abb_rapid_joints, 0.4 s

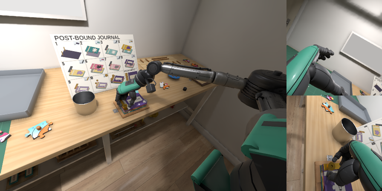R joints 106 78 -100 112 104 -49 -28, 499 -248 57, -2 0 -100, 57 82 -1, 15, tips 15 26 124, 15 68 125, 7 45 72, -10 41 65, -22 38 59. L joints -10 12 70 140 104 -57 26, 364 393 286, 69 -71 -14, -69 -60 -41, 96, tips 15 12 123, 21 -106 124, 4 -106 125, -13 -107 122, -28 -104 102. Torso joints 153. Base. Head -37 29. Camera 181 -54 440, 56 -52 -64, -58 -80 15
T_ROB_R: MoveAbsJ [105.9,78.0,-99.7,112.2,104.4,-49.2,-28.0], vmax, fine, tool0;
T_ROB_R: g_MoveTo 15.2;
T_ROB_R: Set_thumb [15.2,26.1,123.9];
T_ROB_R: Set_index [15.0,67.9,125.1];
T_ROB_R: Set_middle [6.5,44.8,71.7];
T_ROB_R: Set_ring [-9.9,41.4,64.8];
T_ROB_R: Set_little [-21.6,38.4,59.1];
T_ROB_L: MoveAbsJ [-10.0,12.0,70.0,140.3,103.9,-56.6,25.8], vmax, fine, tool0;
T_ROB_L: g_MoveTo 96.0;
T_ROB_L: Set_thumb [15.0,12.0,123.1];
T_ROB_L: Set_index [21.1,-105.6,124.2];
T_ROB_L: Set_middle [4.0,-106.2,125.3];
T_ROB_L: Set_ring [-12.6,-106.9,121.5];
T_ROB_L: Set_little [-28.1,-104.4,102.2];
Set_torso [152.9];
Set_base [0.0,0.0,0.0];
Set_head [-36.7,29.1];

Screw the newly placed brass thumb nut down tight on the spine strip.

T_ROB_R: MoveAbsJ [106.8,78.3,-98.5,112.4,104.9,-51.1,-27.4], vmax, fine, tool0;
T_ROB_R: g_MoveTo 14.6;
T_ROB_R: Set_thumb [15.8,26.7,124.0];
T_ROB_R: Set_index [14.4,68.0,125.2];
T_ROB_R: Set_middle [6.6,43.8,72.9];
T_ROB_R: Set_ring [-9.9,40.4,65.7];
T_ROB_R: Set_little [-21.5,38.7,59.8];
Set_base [0.0,0.1,0.0];
